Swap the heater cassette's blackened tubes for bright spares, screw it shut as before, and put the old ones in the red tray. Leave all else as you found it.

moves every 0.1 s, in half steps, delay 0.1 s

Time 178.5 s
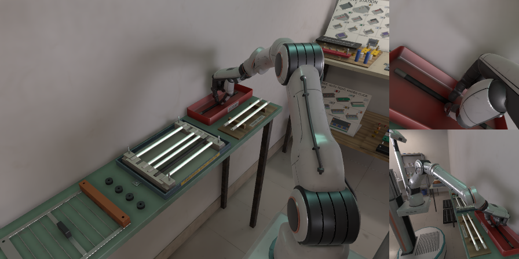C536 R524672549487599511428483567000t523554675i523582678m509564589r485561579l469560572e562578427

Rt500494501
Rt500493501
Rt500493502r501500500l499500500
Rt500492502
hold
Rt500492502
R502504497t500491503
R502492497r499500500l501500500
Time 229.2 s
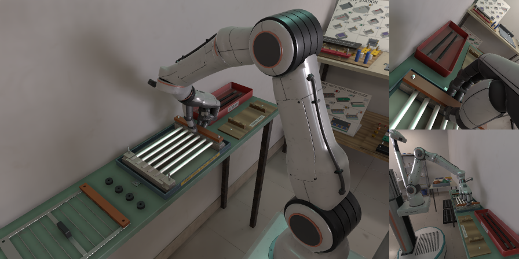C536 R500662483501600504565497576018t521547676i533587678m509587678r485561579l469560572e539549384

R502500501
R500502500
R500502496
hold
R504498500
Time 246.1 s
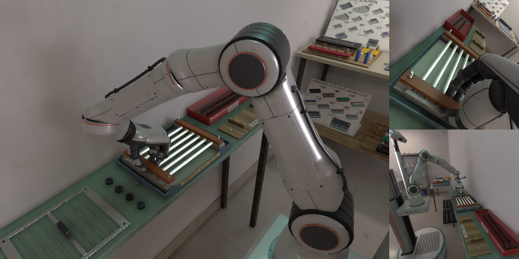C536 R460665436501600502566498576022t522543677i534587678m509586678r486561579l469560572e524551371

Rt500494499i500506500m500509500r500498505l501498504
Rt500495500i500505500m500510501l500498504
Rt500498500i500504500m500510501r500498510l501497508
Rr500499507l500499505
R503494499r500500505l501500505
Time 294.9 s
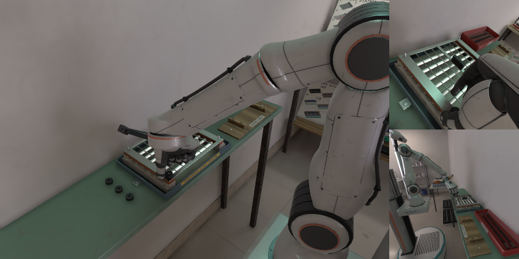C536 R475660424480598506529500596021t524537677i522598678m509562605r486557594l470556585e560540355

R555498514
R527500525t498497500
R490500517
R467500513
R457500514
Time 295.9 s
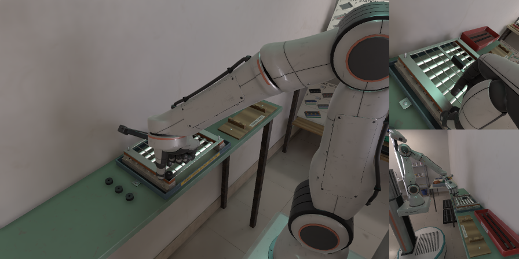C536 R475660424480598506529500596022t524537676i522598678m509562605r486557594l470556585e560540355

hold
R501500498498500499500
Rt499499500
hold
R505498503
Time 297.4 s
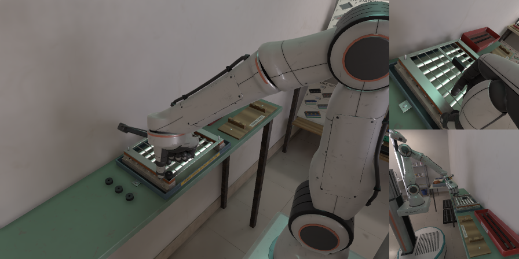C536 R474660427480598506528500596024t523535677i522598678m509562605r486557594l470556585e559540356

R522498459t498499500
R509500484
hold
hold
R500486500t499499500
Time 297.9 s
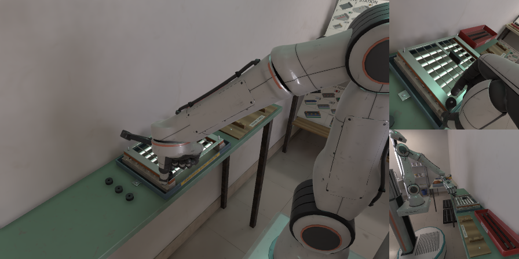C536 R477660420480598506529500596023t522535677i522598678m509562605r486557594l470556585e564540354

R500472500
R490458501
R475456504
R442468503
R416488504
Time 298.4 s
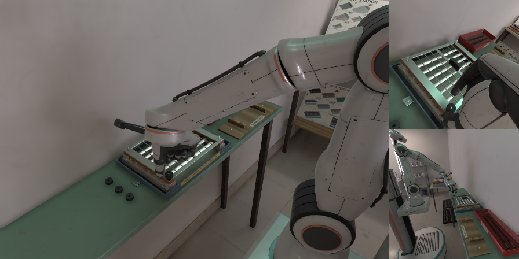C536 R473652421480598506529500596024t521535677i522598678m509562605r486557594l469556585e566540353

R402500505
R397502505
R395500505
R396500506
R397506505
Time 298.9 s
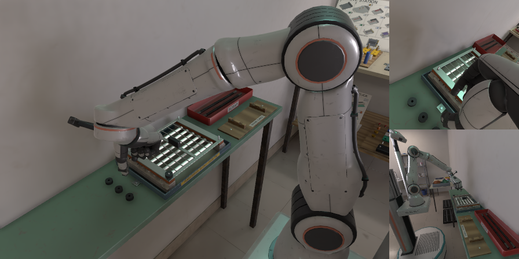C536 R446651422481598506529500596024t521535677i522598678m509562605r486557594l470556585e544542360

R405518504
R428538504
R454554503501498503500
R478550501
R495532501
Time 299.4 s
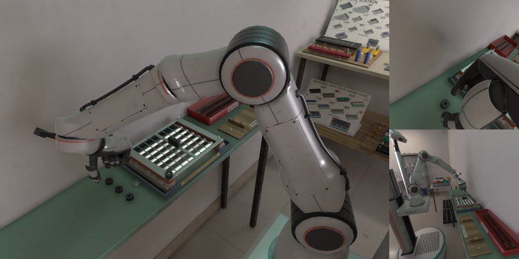C536 R425661422481598506529500596024t521535677i522598678m509562605r486557594l470556585e523550364

R504514500
hold
hold
hold
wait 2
R503496502
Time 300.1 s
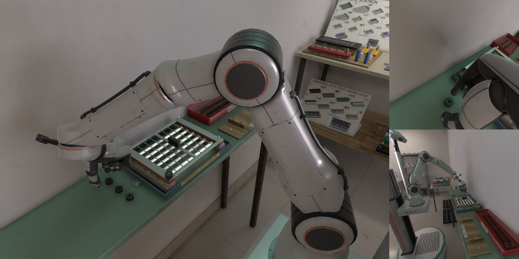C536 R425664422480598506528500596024t521535677i522598678m509562605r486557594l470556585e520551365

hold
hold
hold
R506502506
R508508514
R510516522
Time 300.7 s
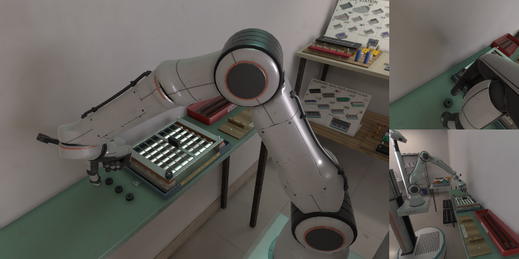C536 R425664424480598506528500596024t521535677i522598678m509562605r486557594l470556585e521551365

R514522524
R510528518
R507528509
R502524501
R503518499
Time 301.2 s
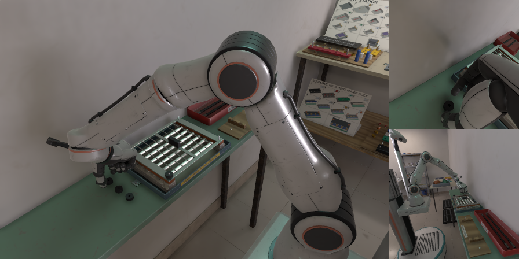C536 R427671428480598506528500596024t521535677i522598678m509562605r486557594l470556585e518553367

hold
R503500499
hold
Rt500505500i500495500
hold
Rt500505500i500494500
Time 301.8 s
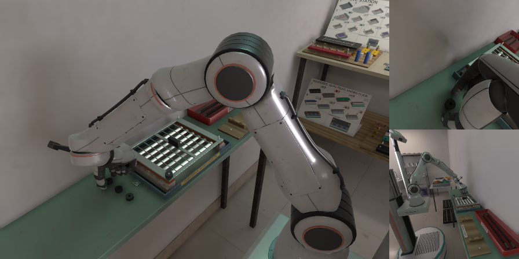C536 R427673428480598506528500596021t521537677i522596678m509562605r486557594l470556585e517554368

Rt500504500i500494500
Rt500504500i500494500
Rt500504500i500494500
Rt500504500i500494500
Rt500504500i501494500
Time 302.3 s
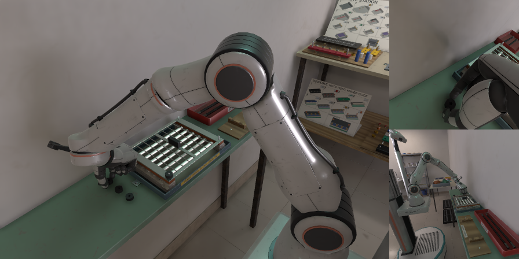C536 R427673428480598506528500596010t522543677i522588679m509562605r486557594l470556585e517554368

Rt500504500i501493500
Rt500505499i501494498m500500499r500500499l501500499
Rt500510497i501489496m500500496r500500496l501500496
Rt501516495i502485494m500499495
Ri502486495m500500495r500500496l501501496
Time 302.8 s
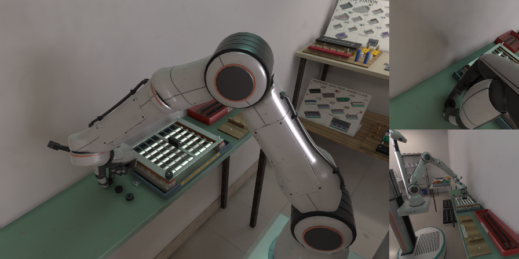C536 R427673428480598506528500596007t521544677i522584678m509562603r486557592l470556582e517554368

Rt502517495i503485495m500500495r500500496l501501496
Rm500500496r500500496
Rt502513496i502487496m500500496r500501496l500501497
Rt501508498i500491498m500500496r500501496l500501497
R503492499t501507498i500493498m500500496r500501496l500501497
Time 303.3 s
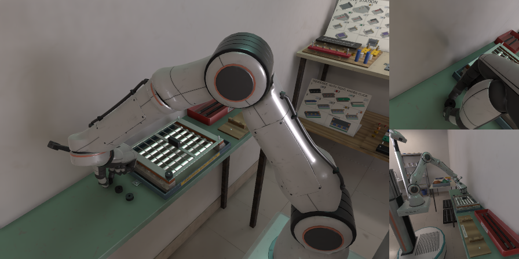C536 R427673428480598506528500596006t521545676i523584678m509562596r486557586l470557577e517554368

R503480499m500500496r500501496l500501497
R503462502m500501496
R504444505r499502498l500501498
R508434510
R512434514
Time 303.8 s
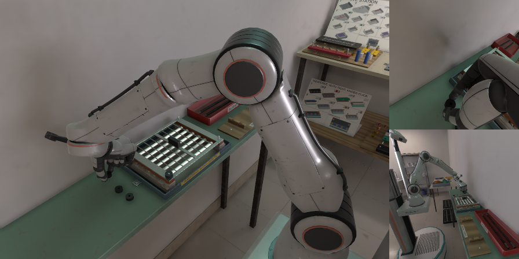C536 R427664428480598506528500596008t521545676i522585678m509563591r486559581l469559573e521552367

R523438525
R533444538
R546458555
R558476571t501509498i501492497r500501499
R560492575
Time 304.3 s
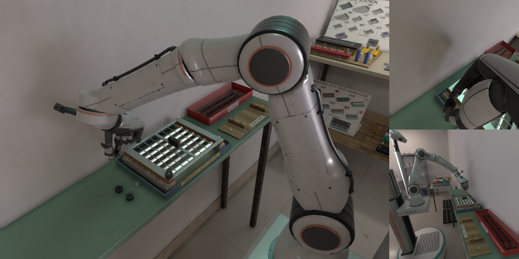C536 R436651439480598506528500596008t521545676i522584678m509563590r486559581l469559573e530547367

R556500570t502510498i502490497m500501499r500502499
R544510551t502512497i502489497
R525518529t502513497i502487497
R509516508t502514496i502485496
R503508499t502516496i502484495r500500499
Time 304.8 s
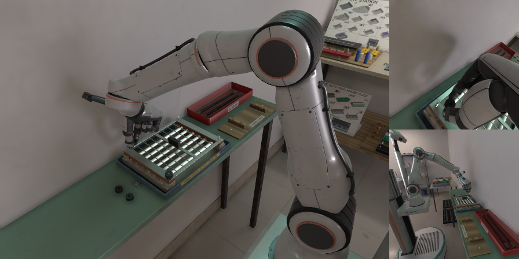C536 R446653452480598505528501596007t522546676i522585679m510564590r486561580l469559573e535546370

Rt501511497i501488496m500500499l500500499
Rt501507499i501492498
Rm499500500
R497500501r499500500l501500501
R491500504t501508498m500500501
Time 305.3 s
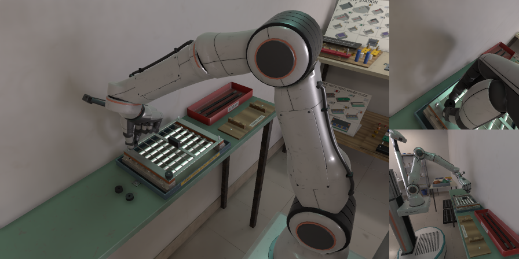C536 R446654452480598506528500596008t522545677i522585679m509564589r486561579l469559572e535546370

R483502506
R474504508
R475506506
R486508504
R495506501
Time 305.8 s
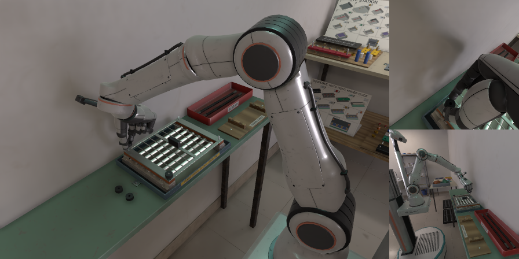C536 R440655454481598506528500596008t522545677i522585679m510564589r485561580l469559573e530548373

R499502502
R500500500
hold
R502500497
hold
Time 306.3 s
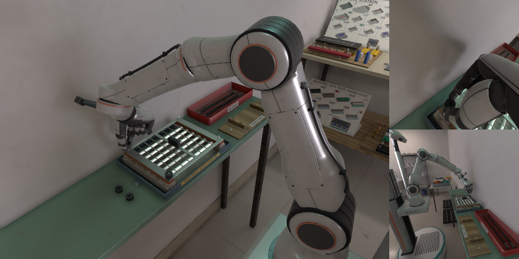C536 R440656454480598506528500596008t522545677i522585679m510564589r485561580l469559573e529549373

R504498498
R507498500
R506500501
R503500502
R502500501
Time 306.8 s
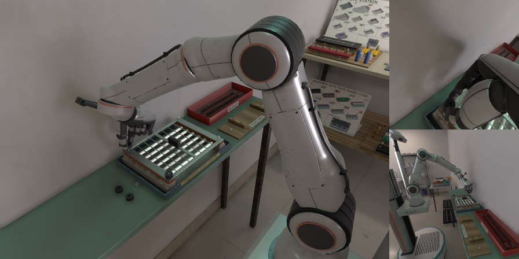C536 R440657454480598506528500596008t522545677i522585679m510564589r485561580l469559573e529549373

R500500500
R501500498
hold
R503498499
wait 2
R503502499
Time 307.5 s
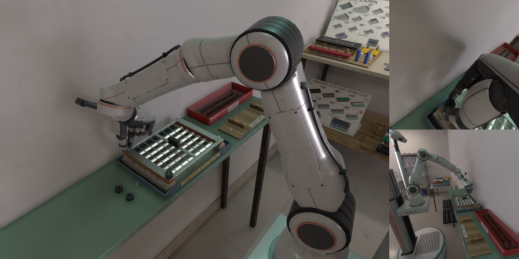C536 R440657454480598506528500596008t522545677i522585679m510564589r485561580l469559573e529549373

R503506499
R503508499
R503506499t501506498i501494498
Rt500502499i500498499
Rt500499500i500501500l500500501
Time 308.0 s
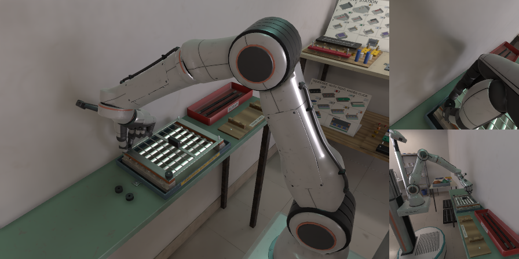C536 R440659454480598506528500596008t522544677i522585679m510564589r485561580l469559573e528549374

Ri500502500l500500501
Rt500499500i500502500l501500500
Rt500498500i499503500l501500500
Rt500495500i499507500m500499502r500499502l501499501
Rt500490500i499511500m500500503r500498506l500499502
Rt500492500m500499506r500499505l501497508
Rt500496500m499498510r501498509l501499505
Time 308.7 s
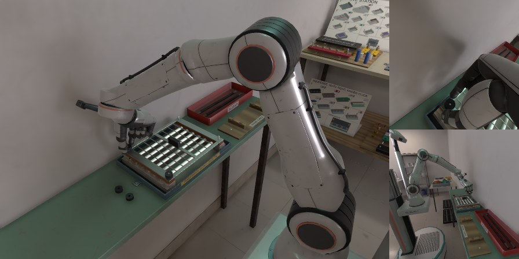C536 R440659454480598506528500596019t522538677i522593679m510564591r485560582l469558574e528549374

Rm499499507l501499503
Rm499502505r500498506l501500502
Rm500500503r500500503l500500502
Ri500499499m500500503r500500503l500500502
R506498501m500500503l500500502
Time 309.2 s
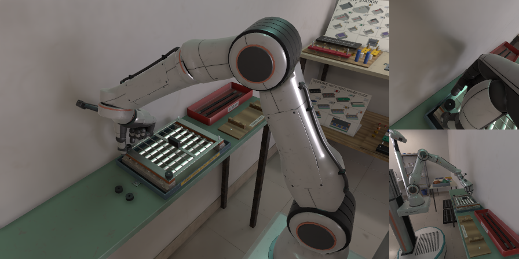C536 R440659454480598506528500596026t522534677i521599679m509563601r486557592l469556581e528549374

R528498512m500500503l501500502
R547496523l501500502
R528496523
R494498515m500500501l500499502
R467500513
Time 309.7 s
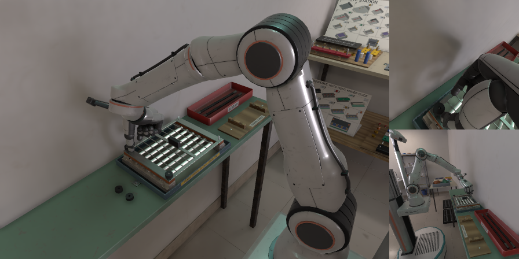C536 R446659458480598506528500596025t521534677i522598678m509562604r486557594l470556583e531548374

R458498512t504502499
R458498512t508506499
R468498507t511511499
R496498479t507513499
R525498454
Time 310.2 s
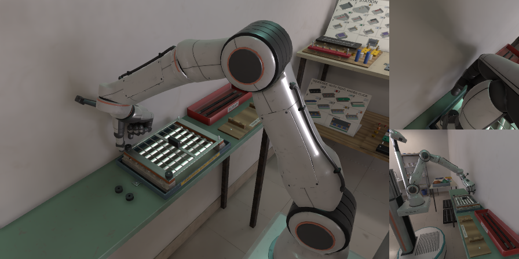C536 R437659460481598505528500596027t522532677i522598678m509562605r486557594l469555585e525552377

R549496476t499501500
R556498515t497497500
R529500526
R493500519t498500500
R467500513t499500500
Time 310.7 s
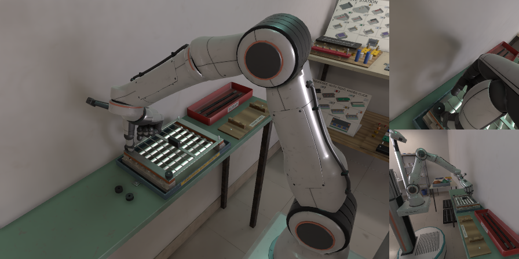C536 R446659458480598506528500596024t522535676i522598678m509562605r486557594l469555585e531548374

R458498512
R458500512502502501500t508504500
R467502509t511510500
R495500481t508512499
R525498454
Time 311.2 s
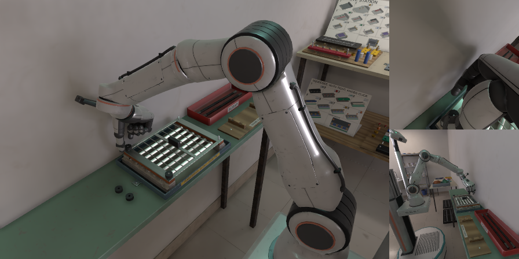C536 R437659460480598506528500596028t521531677i522598678m509562605r486557594l469555585e525552377

R550496474t499500500
R557498513
R529500526t497497500
R492500518
R467498513
